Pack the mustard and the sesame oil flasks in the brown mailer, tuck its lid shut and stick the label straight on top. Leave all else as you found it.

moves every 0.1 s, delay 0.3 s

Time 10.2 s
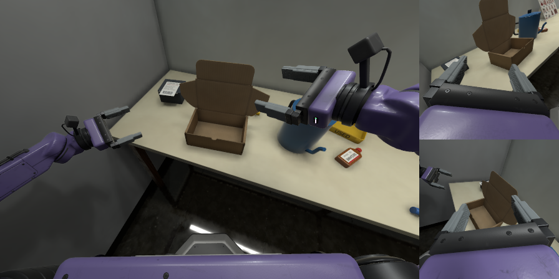C552 R536551328438529573563464568094e635567245 L437595345583507556549541423094e367575236

hold
R500498500 L500498500
R500494500e500494500 L500493500e500494500
R500487500e500487500 L500486500e500486500
R500479500e500479500 L500479500e500478500
R500472500e500473500 L500472500e500474500
R500468500e500470500 L500469500e500473499
R500469500e500471500 L500469500e500474499
R500472500e500473500 L500473500e500476499
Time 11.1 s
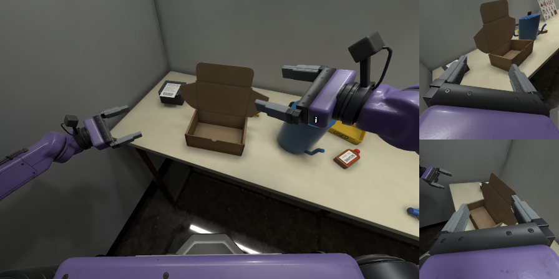C552 R536551328438529573563464568094e635567245 L437594346583507556549541423094e367575236

R500476500e500476500 L500475500e500476500
R500476500e500477500 L500476500e500476500
R500478500e500478500 L500478500e500477500
R500478500e500478500 L500478500e500478500
R500479499e500479500 L500479500e500479500
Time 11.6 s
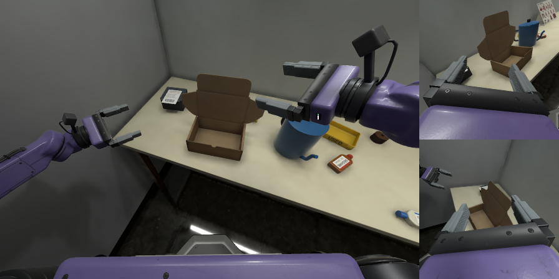C552 R536549328438529573563464568094e634564245 L437593346583507556549541423094e367574236

R500478500e500478500 L500478500e500478500
R500477500e500477500 L500476500e500477500
R500476500e500476500 L500476500e500476500
R500476500e500476500 L500476500e500476500
R500476500e500476500 L500476499e500476500
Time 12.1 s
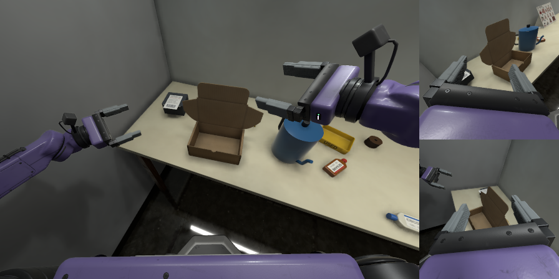C552 R536549328438529573563464568094e634565245 L437593346583507556549541423094e367574236

R500476500e500476500 L500476499e500476500
R500477500e500477500 L500477500e500476500
R500477500e500478500 L500478500e501476501
R500480500e500480500 L500480500e501478501
R500484500e501483499 L500484500e500480501
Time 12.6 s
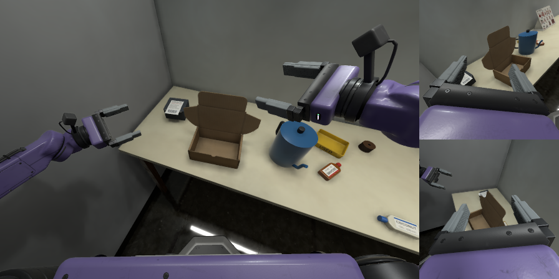C552 R536549328438529573563464568094e634565245 L437593345583507556549541423094e367574236

Re501489499 Le500486501
hold
hold
hold
hold
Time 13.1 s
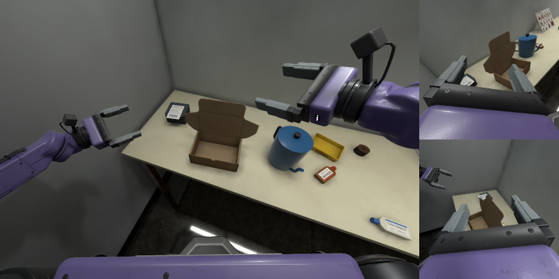C552 R536550328438529573563464568094e635566245 L437594346583507556549541423094e367574236

hold
R502500501499501500500
R505503506497503500500
R509507512495505499500
R513511519492508499500
R516515525490511498500e498488510
R519518530487513498500e496484514
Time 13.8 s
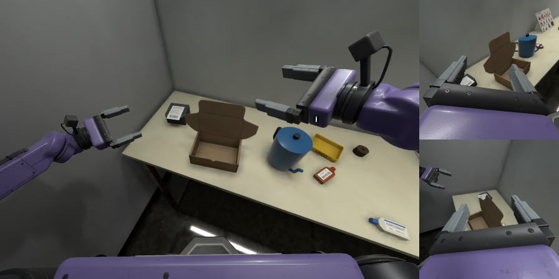C552 R536551329439530573564464568094e635566245 L437594346583507556549541423094e367574236

R519521533486515499500e495485519
R519523535485516500500e493486523
R517525535484517500500e492489528
R514527534484517501500e492493530
R511527532485516502500e490497532
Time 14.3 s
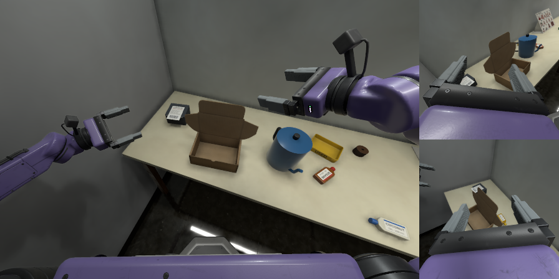C552 R543557338450542576573473563094e633562249 L437595346583507556549541423094e367574236

R508527529486515504500e490502531
R506526526487514504500e491505529
R504523521489512505500e491506525
R503520517491510504500e493507520
R502515512493507503500e495508515
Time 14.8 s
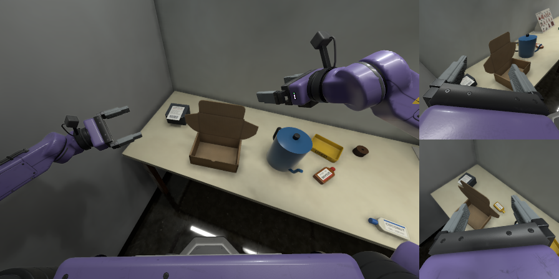C552 R548568352466557575586487550094e630559260 L437595346583507556549541423094e367574236

R501510507495505502500
hold
hold
hold
hold
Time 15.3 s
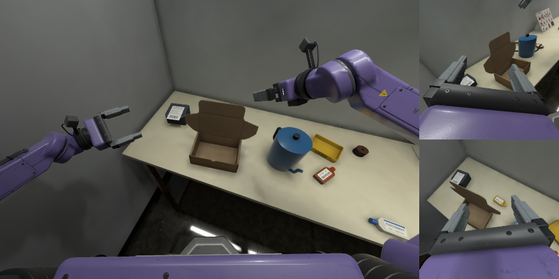C552 R549575358472565571592497539094e628562268 L437595345583507556549541423094e367574236

L501498501
L501494506500498499500
L502486513500494497500
L502477522500490494500
L502469530500486492500
L502463536498483490500
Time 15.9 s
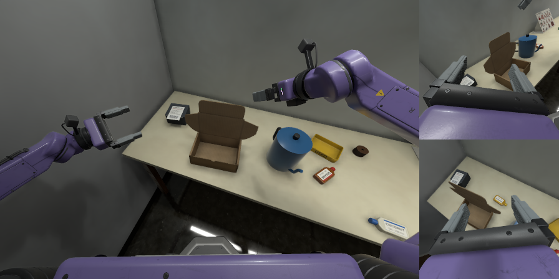C552 R549576359473566570593498538094e627562269 L437594346582507556549541423094e367574237

L503459539496480489500
L503459539493478489500
L504463536489477489500
L506470530485478491500
L509478523481479492500
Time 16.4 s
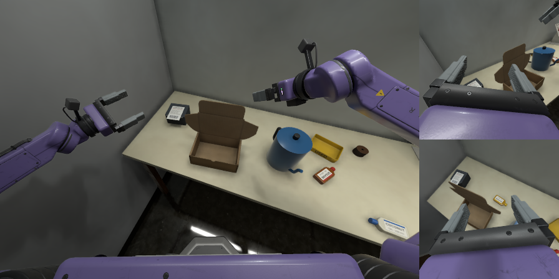C552 R549576359473566570593498538094e627562269 L438583358571500570566534433094e367574242

L513486514478482494500e504490525
L517495504475485496500e506490524
L520503495474489499500e506492523
L522507487474492501500
L522510482476495502500
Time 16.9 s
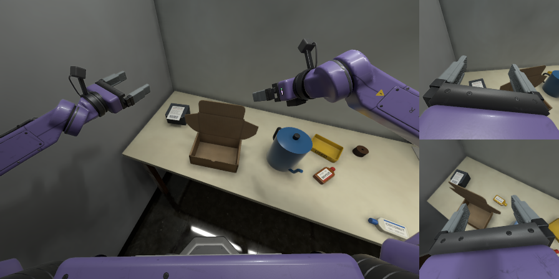C552 R549576359473566570593498538094e627562269 L441571370548508587587512452094e368570252

L520510479479497503500
L517510480483499503500
L512507484487499502500
L507505490492500501500
hold
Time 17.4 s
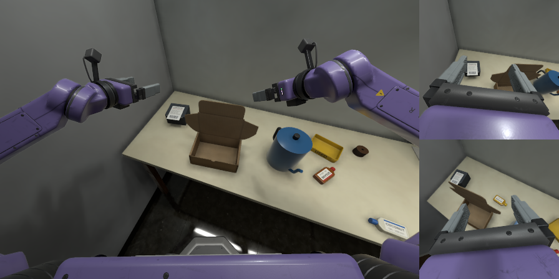C552 R549576359473566570593498538094e627562269 L449573365538538585592498460094e371567260

L501501498
hold
hold
B500500496
B500500483
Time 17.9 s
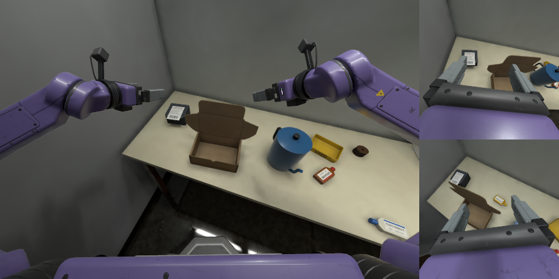C552 R549576359473566570593498538094e627562269 L452575361536548580592495461094e372565262

B500500467
R502500500 L502499501 B500500458
B500500464
B500500480
L498500499 B505500491
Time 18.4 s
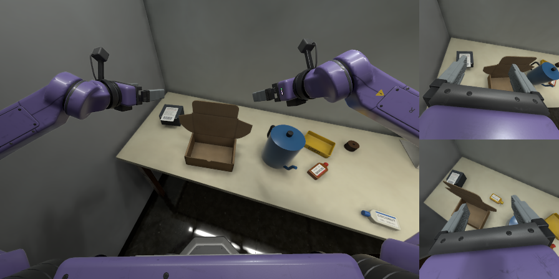C552 R550576359473566570593497538094e627562271 L452575361537548580592494461094e371565259

R496499500 L496501499500500500500 B515500488
B527499476
R501503505 L502503505 B538499464
R505504505 B548498456
B556498449
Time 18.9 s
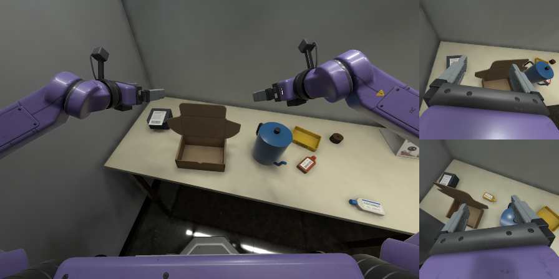C552 R550575359473565571593497538094e628562270 L452575362536548580592495461094e372565261

L501500501 B562497442
B566496439
L501500501 B568496436
B568496438
B565496440
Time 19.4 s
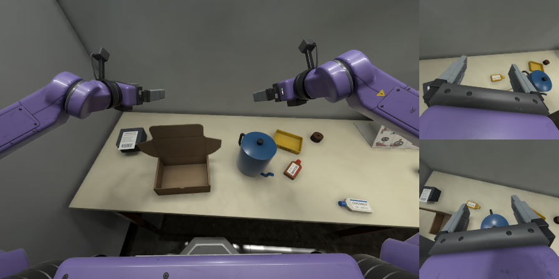C552 R550576359473566571593497538094e627562269 L453575361536548580592495461094e371565256

L501499499 B560497444
B554497451
B546498458
B536498467
B524499479
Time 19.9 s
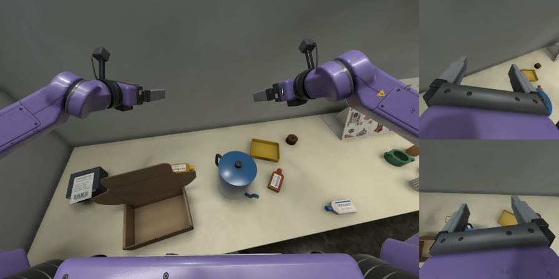C552 R550576359473566570593498538094e627562267 L453575361536549579592495461094e371565256

R499498497 L499498496 B512499489
R498497496 L497498495
L497498495
hold
hold
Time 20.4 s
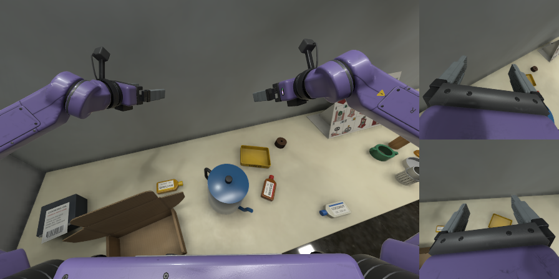C552 R550577359473566570593498538094e627562268 L452575361536549579592495461094e371565261

hold
R500501501
hold
hold
hold
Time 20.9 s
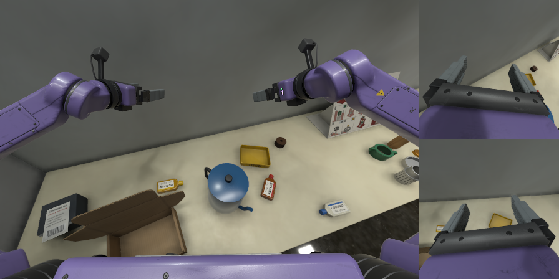C552 R549576359473566570593498538094e627562269 L452575361536548580592495461094e371565261

hold
R503512495498504501484 L501512494498504502484 B500500500
R506524488496508501500 L502525487496508505500
R510541480494512502500 L502542478494513508500
R513552475492516502500 L502552472492517511500
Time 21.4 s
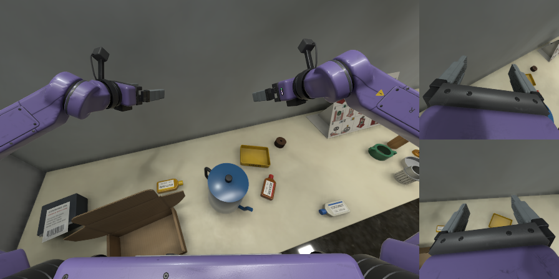C552 R549576359473566570593498538089e627562269 L452575361536548580592495461094e372565262

R516560472490518502500 L503560469491519512500
R516563470488519502500 L503562467491521513500
R517564469487519501500 L503563467490521513500
R517564469487519500500 L502563466490521513500
R516564468487519500500 L502563466490520513500
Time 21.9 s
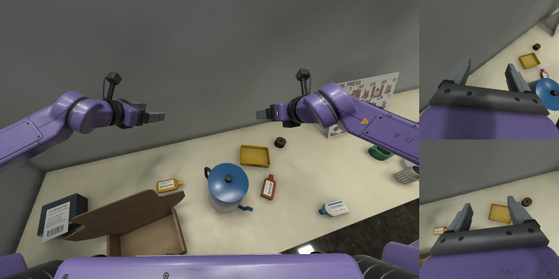C552 R554594351484572568598503520078e630565265 L453593352544560567583502444078e370568257

R516564468487518499500 L501563466490520513500
R516564467487518499500 L501563466490521513500
R516563466487517499500 L501563466490521513500
R515562464487517500500 L500562466490521513500
R514561463488517500500 L500562466490520513500
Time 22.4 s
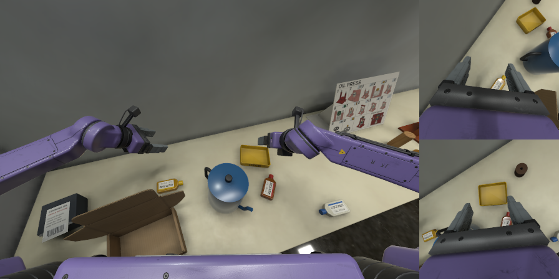C552 R560620338500583556600505493078e631570262 L454619339547576545563506422078e369571254

R513560461489516500500e500507501 L500561466491520513500e506509518
R512557461490515500500e500516497 L499560467491520513500e507510520
R510548465492513501500 L499552471492518511500
R507538471494510501500 L499542477493514509500
R505523482496506501500 L500526485496509506500
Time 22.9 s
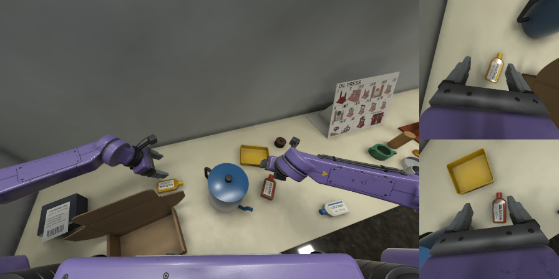C552 R566642325511590542596502471078e631574262 L454641327543587523540504408078e370573259

R502512491498503500500
hold
hold
hold
hold
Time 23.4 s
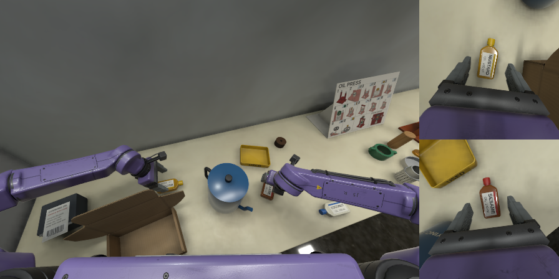C552 R569657315515593533591500459078e631578261 L454657318535593508522500402078e372576265

R500510500 L499509500
R499519501 L499519500
R500527502 L500528500499500500500
R501529504 L502529501
R501527505 L504527501
R502524506 L506523502
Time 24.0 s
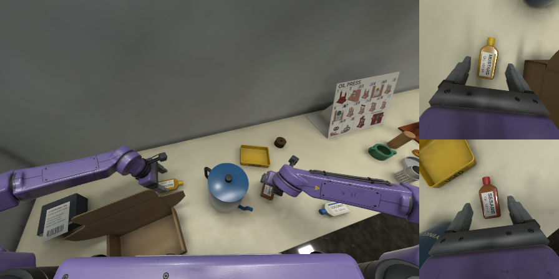C552 R568659315515593533591500459078e631579262 L454659318535593508521500402078e373577266

R502520506 L507520501
R503517505 L506517501
R502511504 L504512500
hold
hold
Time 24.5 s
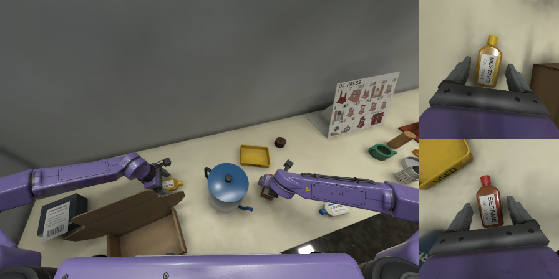C552 R569670317515593533591500459078e629582266 L455670318535593507521499402078e375580271

hold
L500500500
hold
R500500500500500500472 L500500500500500500472
hold
hold
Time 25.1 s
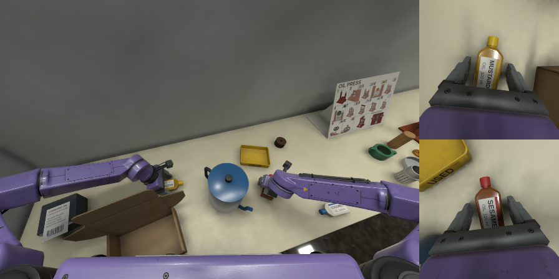C552 R570673318515593533591500459078e628583267 L456673318535593507521500402078e377581273

hold
R500494499 L500494500
R500483500500500500496 L500483500500500500497
R499468502500498500500 L500468501501498499500
R497455506501495500500 L501455503502496498500
R493448516503490500500 L503444506503492497500
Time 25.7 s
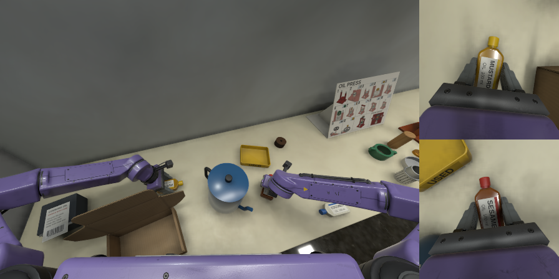C552 R570673318515593533591500459053e628583267 L456673318535593507521500402053e377581272

R488446529506485500500 L507437511504488495500
R484447542508482500500 L509434516505484494500
R481449549511481500500 L511433519506483493500
R480448551513481500500 L512433521506482493500e495490491
R480446549515481500500 L513432522507482492500e498492495
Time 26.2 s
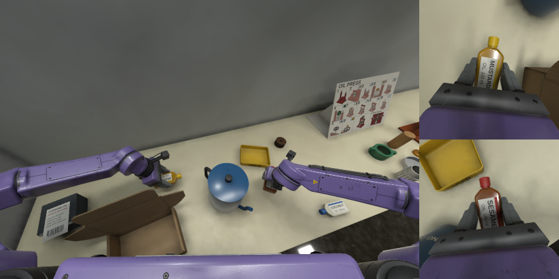C552 R568656322512592536594501467053e630578264 L457655320537592513529502404053e373575267

R480443545515481500500e497491507 L513432522507481492500
R481441543516481500500e498492504 L512432523507481492500
R481439539516481500500 L512432523507480492500
R481438538516481500500 L512432524508480492500
R481437536516481501500 L512433524508480492500
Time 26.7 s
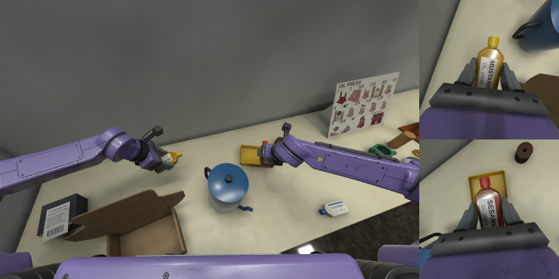C552 R560635341500585553600504493053e629573267 L462628328540586530552505415053e372571263

R480437537515481501500 L512432523508479492500
R482443534514482501500 L511432523508479492500
R484453530511485501500 L511432522508479491500
R489468522508489501500 L510433522508479491500
R494482513 L510433522508479491500
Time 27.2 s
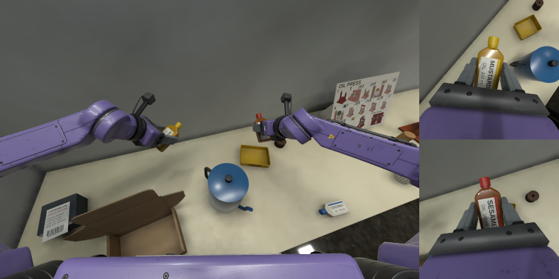C552 R552611357484572567598503521053e628569269 L466601338538578549574506433053e374565267

L509438519507481492500
R499497501 L508447516506484494500
L505462510505489496500
L503478506
hold
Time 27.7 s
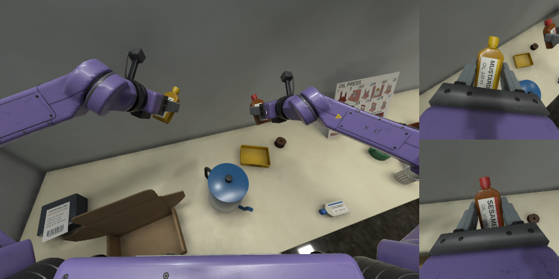C552 R548598365473565571594500535053e627566272 L470577346531569566589503455053e380555274

hold
hold
hold
B499500501
B492500507
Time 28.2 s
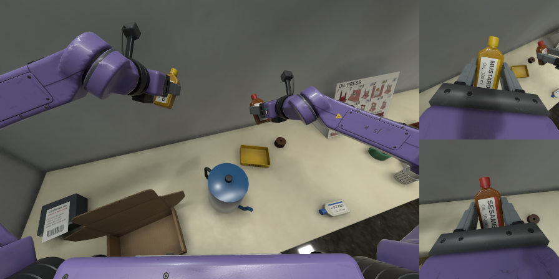C552 R548598366473565571594500535053e627566272 L472565350525564572594500467053e383550277

B478500519
B462499532
R498495494 L497496492 B450498541
R497494493 L497495491501499499500 B443498547
B441498547
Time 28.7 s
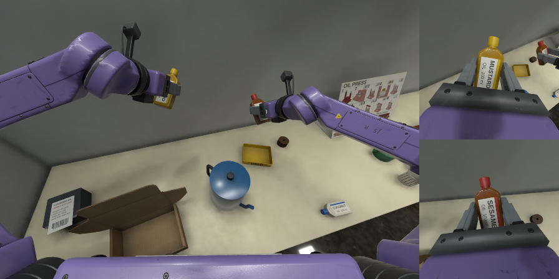C552 R548599365473565571594501535053e627566270 L472566349525565572594500467053e384550278

B445498545
B455498538
B468499527
R501502503 B483500513
R502502503 L502502505 B490500510
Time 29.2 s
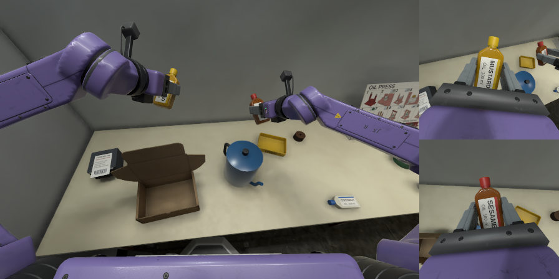C552 R548598366473564572594500535053e627566273 L471565350525564573595500468053e384550282

B483499522
R501501501 L501501502 B467499541
R497496494 L496496492 B454498555
B448497561
R497494491 B450497559
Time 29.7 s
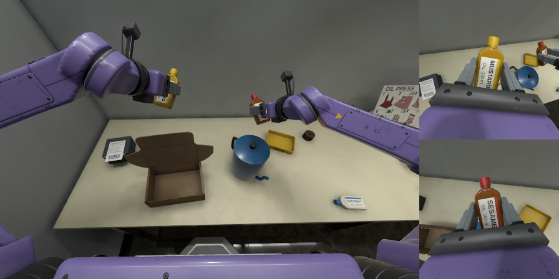C552 R548599365473565571594501535053e626566270 L472566349525565572595500468053e383550275

B459498547
R504504506 B474499529
L505504509
R503503505 L503503507
hold
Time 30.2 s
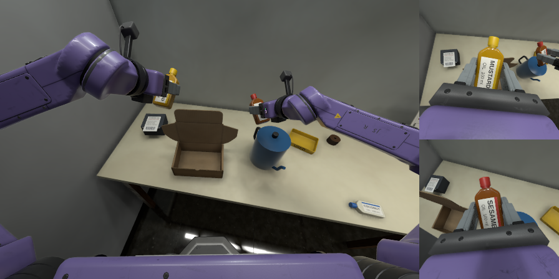C552 R548597366474564572594500535053e628566275 L472564350525563573595500467053e384550279

L500499500500501500500
hold
hold
hold
hold
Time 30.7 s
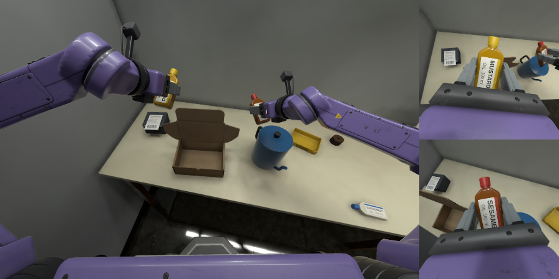C552 R548598366473565571594501535053e626566271 L472565350525564572594500467053e383550277

R493508494497501499500
R485517485494503499500
R474528475489506498500
R466536468486508498500
R461541464484509498500
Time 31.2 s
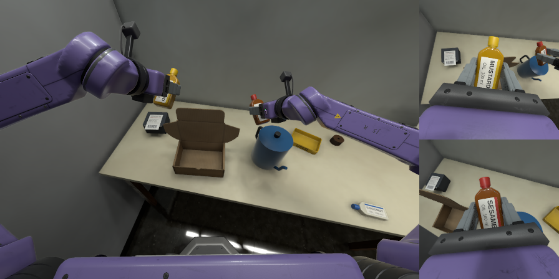C552 R547599365474566571594501534053e626566272 L472565350526564572594500467053e383550276

R459542462483510498500
R457541462483510498500
R456540463484511498500
R454541468485512498500
R453543475486512498500
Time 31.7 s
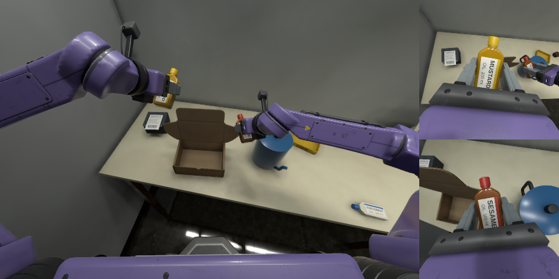C552 R535612354482578560597504524053e620565282 L472565350525564572594500467053e383550277

R452545487487513497500
R453546499489512497500
R457547512491512497500
R462545521494510498500
R470538525496508498500
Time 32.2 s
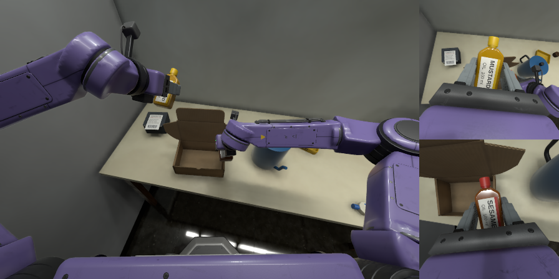C552 R515631342494590543600504505053e601566299 L472565350525564572594500467053e383550277

R478529523497506499500
R487517516
R494508509
hold
hold
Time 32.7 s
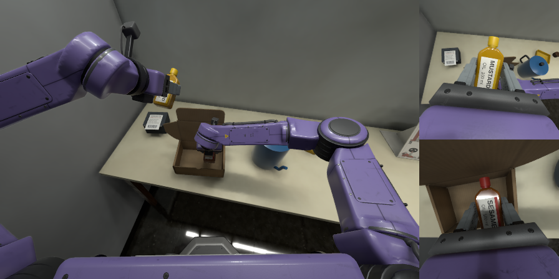C552 R502647349503593536600500493053e579574308 L472565350525564572594500467053e383550277

hold
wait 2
R500511499e498509500
R500523499501500499500e498517499
R501537499e494524499
R501544499e494526498
